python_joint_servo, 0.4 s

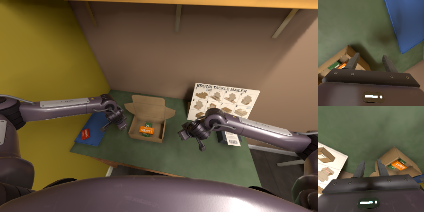R joints 55 55 -82 123 -59 -42 108, 408 -132 151, 36 15 -92, -54 84 -7, 36. L joints 81 52 -112 104 -61 -29 94, 466 268 112, 24 15 -96, 68 68 28, 70. Torso joints 904. Base. Head 2 52. Camera 131 3 758, 61 2 -79, 4 -100 0
right.servo_j([0.962, 0.961, -1.437, 2.150, -1.038, -0.727, 1.882])
right.gripper.move(0.036)
left.servo_j([1.417, 0.908, -1.950, 1.822, -1.061, -0.498, 1.640])
left.gripper.move(0.070)
torso.move(0.904)
base.move(0.000, 0.000, 0.000)
head.move(0.036, 0.906)

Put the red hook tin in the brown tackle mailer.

right.servo_j([0.963, 0.960, -1.436, 2.150, -1.040, -0.727, 1.884])
left.servo_j([1.373, 1.118, -1.926, 1.842, -0.920, -0.529, 1.690])
head.move(0.037, 0.906)
